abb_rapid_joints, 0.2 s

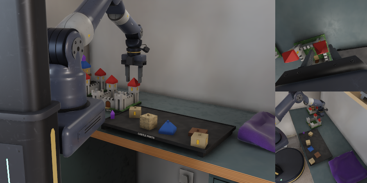R joints 6 67 47 0 66 9, 677 -67 861, 0 -1 -100, -26 -97 1, 53. Torso joints 527. Base. Camera -829 -439 1202, 94 22 -25, 23 -97 1
MoveAbsJ [6.1,67.4,46.6,-0.4,65.9,9.1], vmax, fine, tool0;
g_MoveTo 53.0;
Set_torso [526.6];
Set_base [0.0,0.0,0.0];

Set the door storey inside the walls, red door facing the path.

MoveAbsJ [6.3,63.9,47.2,-0.4,68.8,8.2], vmax, fine, tool0;
Set_base [-0.1,0.0,0.0];
